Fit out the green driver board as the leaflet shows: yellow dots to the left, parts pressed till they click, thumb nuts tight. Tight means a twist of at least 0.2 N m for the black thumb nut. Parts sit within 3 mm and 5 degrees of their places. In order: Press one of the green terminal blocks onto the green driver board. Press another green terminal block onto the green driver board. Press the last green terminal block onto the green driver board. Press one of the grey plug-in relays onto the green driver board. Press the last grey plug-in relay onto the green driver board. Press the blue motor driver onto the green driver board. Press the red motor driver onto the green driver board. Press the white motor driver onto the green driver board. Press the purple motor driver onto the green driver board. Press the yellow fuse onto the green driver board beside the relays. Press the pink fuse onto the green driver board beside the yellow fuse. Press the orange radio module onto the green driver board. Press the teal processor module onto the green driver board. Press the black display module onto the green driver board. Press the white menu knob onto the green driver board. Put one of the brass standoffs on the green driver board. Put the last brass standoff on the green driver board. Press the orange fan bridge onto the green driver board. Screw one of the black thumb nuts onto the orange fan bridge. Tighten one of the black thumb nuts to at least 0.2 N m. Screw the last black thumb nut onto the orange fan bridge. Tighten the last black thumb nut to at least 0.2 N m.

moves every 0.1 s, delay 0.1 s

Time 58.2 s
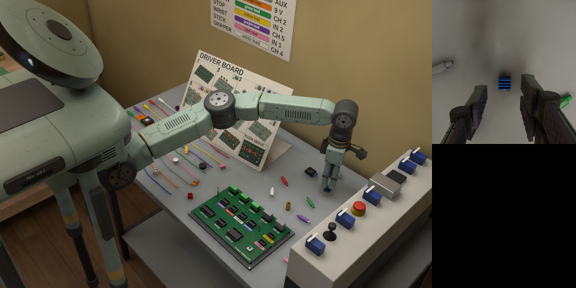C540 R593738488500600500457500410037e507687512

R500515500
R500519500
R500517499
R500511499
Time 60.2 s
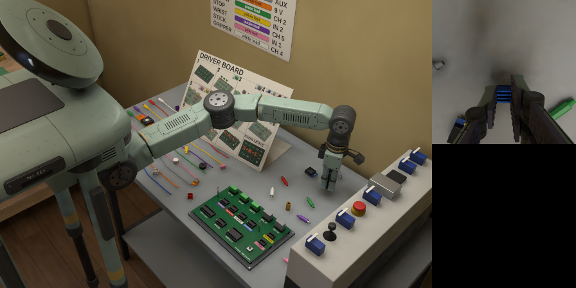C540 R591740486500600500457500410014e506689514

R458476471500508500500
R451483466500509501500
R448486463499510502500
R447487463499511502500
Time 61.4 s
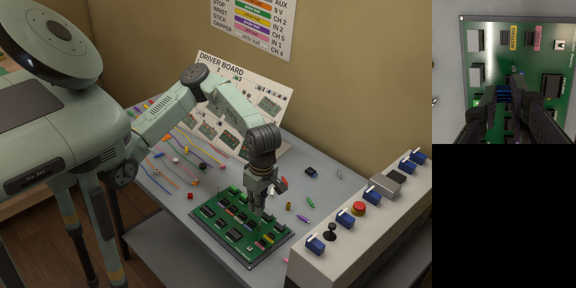C540 R531728448501600501425501434014e490674528

R498521498
R499513499
R500506500
hold
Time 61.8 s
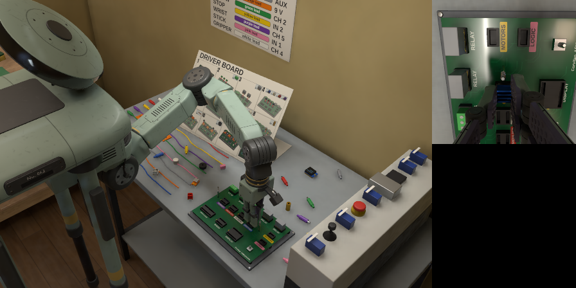C540 R529736447500600500424500435014e491677529

hold
hold
R499503502
R498507503
R497508504
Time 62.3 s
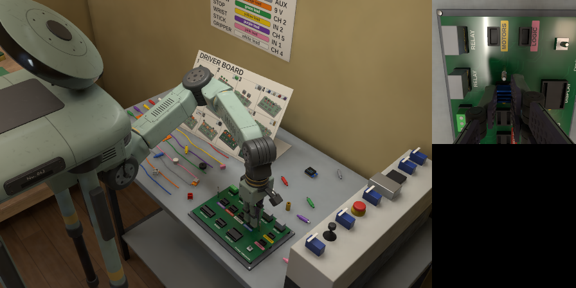C540 R529737448500600500424500434014e491678529

R497507503
R499507501
R501509500
R501511500
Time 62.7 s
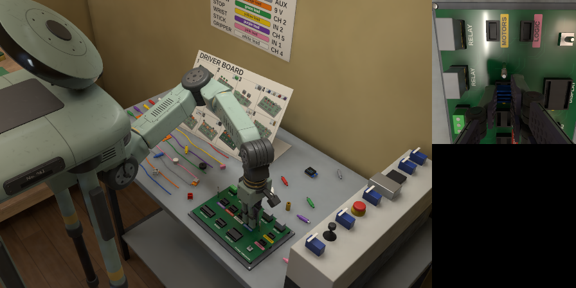C540 R528739448500600500424500435014e490679531

R500513500
R500512500
R500511500
hold
hold
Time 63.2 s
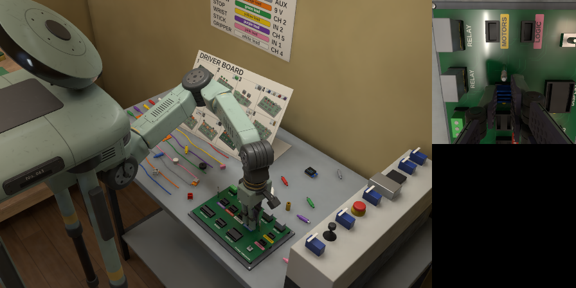C540 R529740448501600500424501434014e491679530

R500505501
R500500501
R500498500
hold
hold
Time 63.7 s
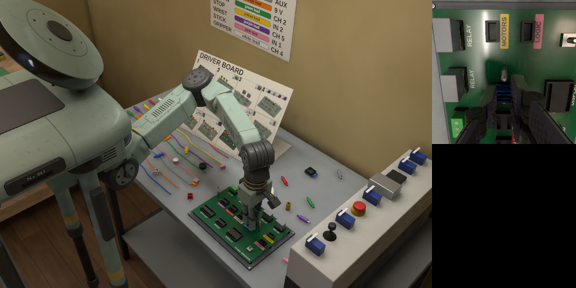C540 R529740448500600500424500434014e491679531

R500498500500500500510
R500498500500500500507
hold
hold
hold
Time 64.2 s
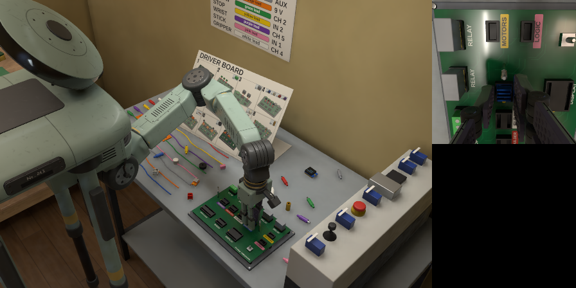C540 R529740448500600500424500434021e491679530

hold
R500490500500500500515
R498480503500501500500
R486477515500505500500
R473479529500511500500
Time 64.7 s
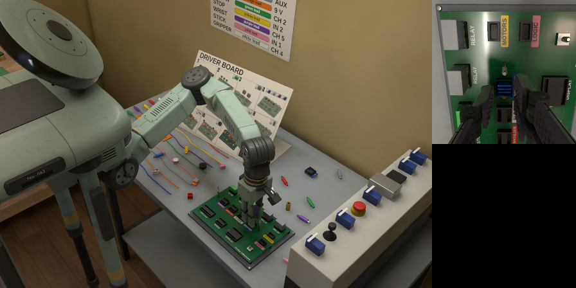C540 R528735449500600500424500435025e490677531

R465484537500515500500
R463490539500517500500
R469495531500513501500
R479497522501508501500
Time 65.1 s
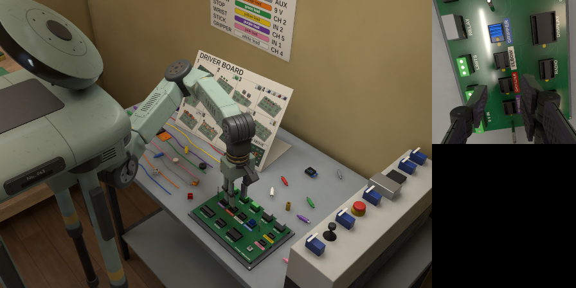C540 R516728463501600499413501451036e474678544

R490499511
R497500503
R499500500500500501500
hold
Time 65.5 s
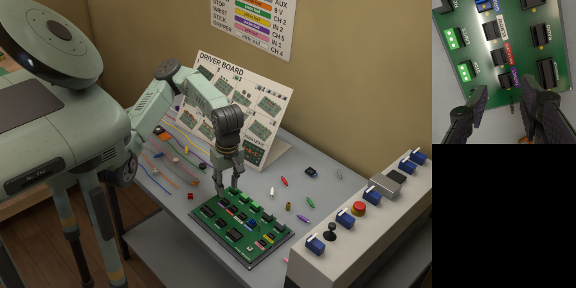C540 R510727469501600500410501457037e468680548

B499500500
B491497500
B477491500
B463485500
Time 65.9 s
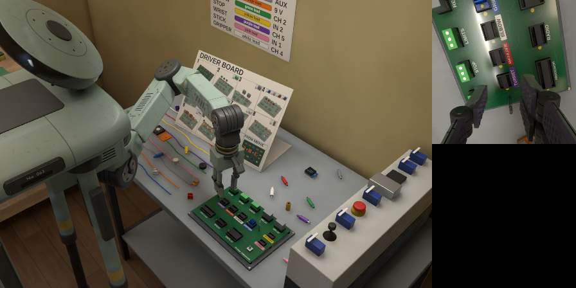C540 R510727469500600499410500457036e467681547

B454481500
B455482500
B463485500
B477491500
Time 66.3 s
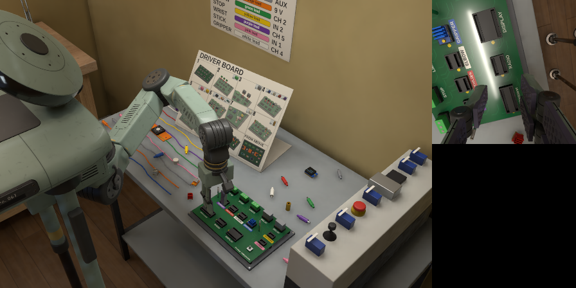C540 R500727449500600500410500457037e457680526

hold
hold
hold
hold
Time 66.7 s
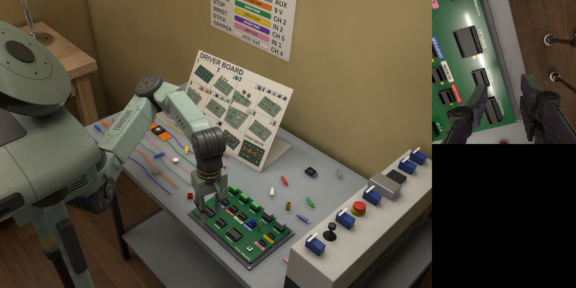C540 R498727446500600500410500457037e456680524

hold
hold
hold
R496501507500502500500
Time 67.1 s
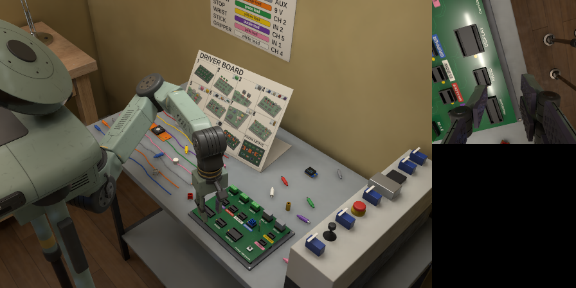C540 R498727446500600500410500457036e456680525

R492502515500504500500
R486504526500508500500
R481505535500513500500e456507517
R476506543500517500500e443509518
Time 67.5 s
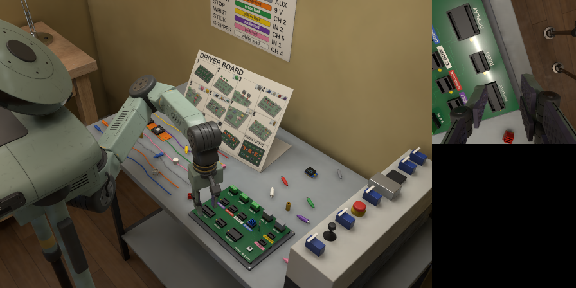C540 R494729454500600500406500466036e450684529

R474507547500519500500e437508513
R476509544500518500500e437503507
R479510538501514501500e447500502
R485512527501509501500e465506501
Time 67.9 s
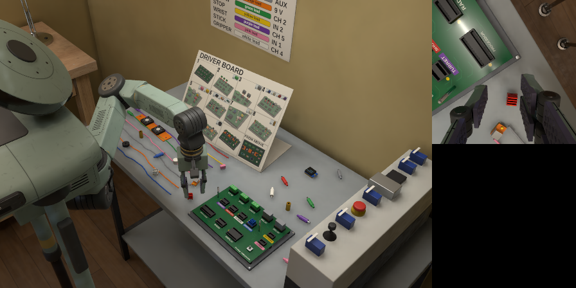C540 R485732474501600499400501491036e424687536

R491513516500505501500
R496511508
R498508503501500500500
R500505500
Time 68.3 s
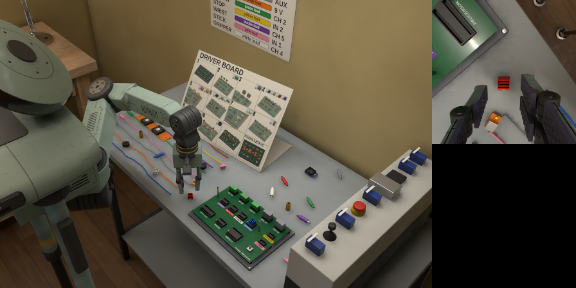C540 R481737480500600499400500498037e413691537

R500502500
hold
R500500500
R500501500500500500489
R500508500
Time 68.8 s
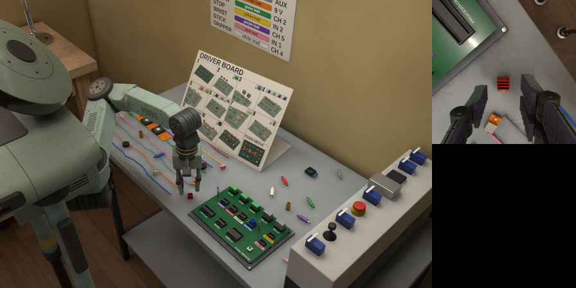C540 R481738480500600500400500498037e413691537

R500515501
R501518501
R501516500
R500510500
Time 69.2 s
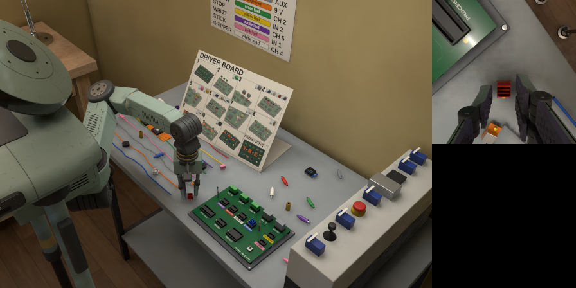C540 R482744481500600500400500498026e412694537

hold
hold
R500500500500500500481
hold
hold
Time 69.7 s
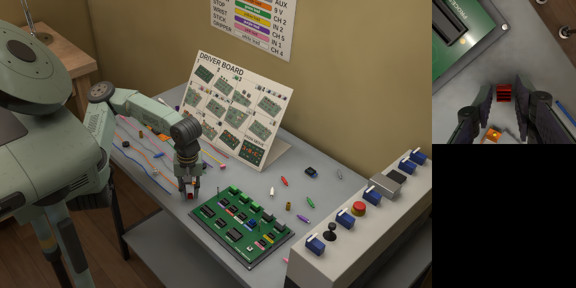C540 R482746481500600500400500498025e412695538

hold
hold
hold
hold
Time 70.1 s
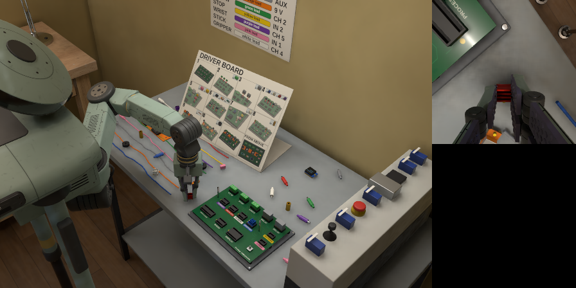C540 R482746481500600500400500498015e412695538

hold
hold
hold
R501492499
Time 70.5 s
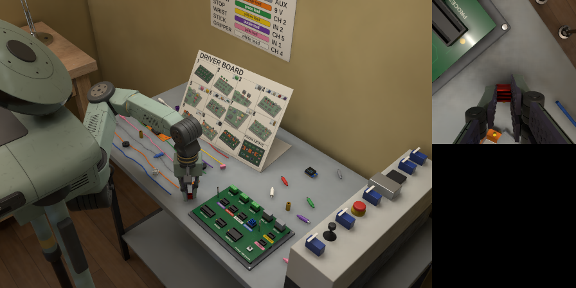C540 R482746481500600500400500498014e412695538

R502482499
R509472496500497500500
R518467492500492500500
R532471485500483500500
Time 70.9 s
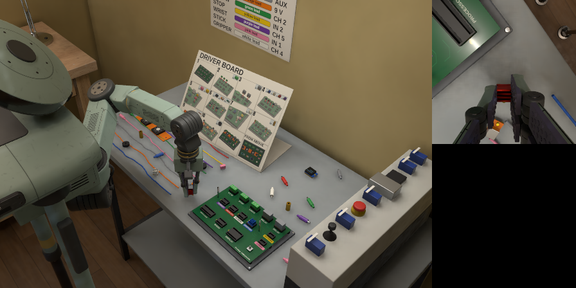C540 R483738480500600500400500496014e415691537

R544478479500473500500
R551486476500467500500
R552492476500467499500e553480484
R546501479500472498500e549499488
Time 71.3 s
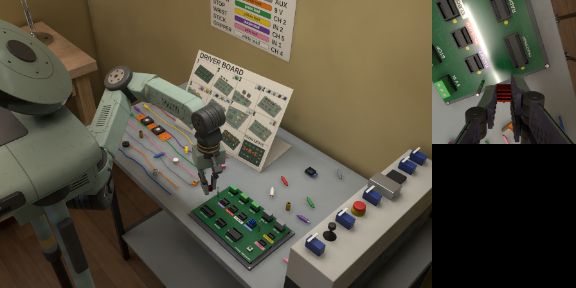C540 R500728471499600500408499461014e434676531

R538510482500479499500
R525516488499488499500
R513517494
R504515499
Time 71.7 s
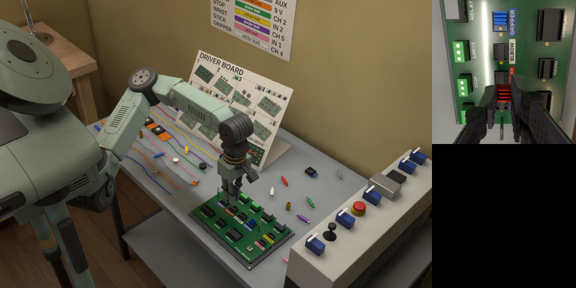C540 R516731462499600500424499435014e451676525

R501511500
R500506500
hold
hold
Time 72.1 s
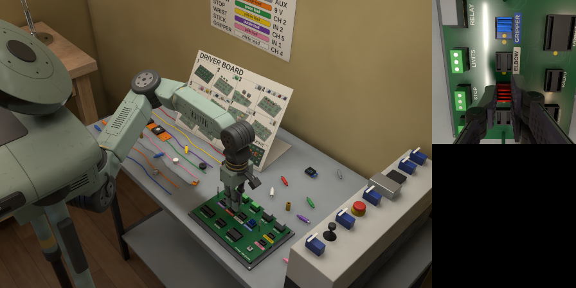C540 R517736462500600499425500434014e452678525

hold
R499503501501500500500
R497506503
R496508504
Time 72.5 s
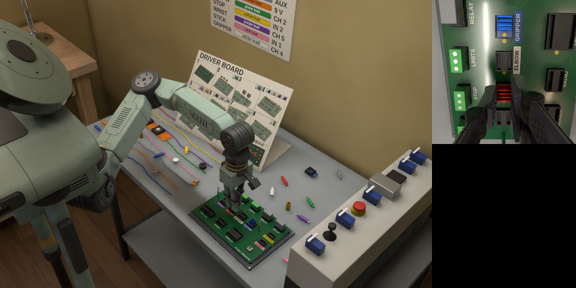C540 R516737462500600500425500434014e452678526

R497508503
R499508501
R500508500
R500511500
